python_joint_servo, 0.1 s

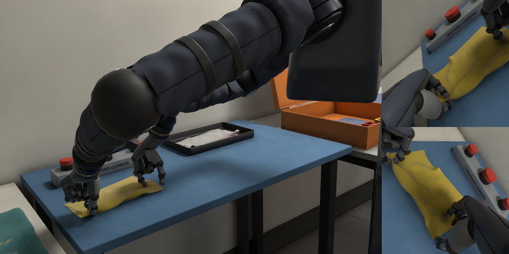R joints 53 4 -81 80 30 -82 74, 494 79 23, -24 0 -97, 97 2 -24, 28, tips 15 17 125, 15 76 126, 6 44 74, -10 40 66, -21 39 59. L joints 56 56 -86 92 52 -32 27, 553 265 14, 0 0 -100, -91 41 0, 0, tips 16 -39 123, 17 -54 123, 6 -45 63, -10 -43 56, -22 -42 51. Torso joints 752. Base. Camera -77 888 441, 46 -85 -26, -88 -46 -6
right.servo_j([0.918, 0.074, -1.407, 1.400, 0.524, -1.427, 1.293])
right.gripper.move(0.028)
right.move_thumb(0.015, 0.017, 0.125)
right.move_index(0.015, 0.076, 0.126)
right.move_middle(0.006, 0.044, 0.074)
right.move_ring(-0.010, 0.040, 0.066)
right.move_little(-0.021, 0.039, 0.059)
left.servo_j([0.972, 0.975, -1.505, 1.600, 0.906, -0.552, 0.475])
left.gripper.move(0.000)
left.move_thumb(0.016, -0.039, 0.123)
left.move_index(0.017, -0.054, 0.123)
left.move_middle(0.006, -0.045, 0.063)
left.move_ring(-0.010, -0.043, 0.056)
left.move_little(-0.022, -0.042, 0.051)
torso.move(0.752)
base.move(0.000, 0.000, 0.000)

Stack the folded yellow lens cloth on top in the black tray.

right.servo_j([0.911, 0.070, -1.410, 1.406, 0.520, -1.434, 1.301])
right.move_thumb(0.015, 0.018, 0.124)
right.move_index(0.015, 0.077, 0.126)
right.move_ring(-0.010, 0.040, 0.065)
left.servo_j([0.972, 0.972, -1.507, 1.593, 0.909, -0.550, 0.471])
left.move_thumb(0.017, -0.051, 0.118)
left.move_index(0.018, -0.044, 0.120)
left.move_middle(0.006, -0.044, 0.064)
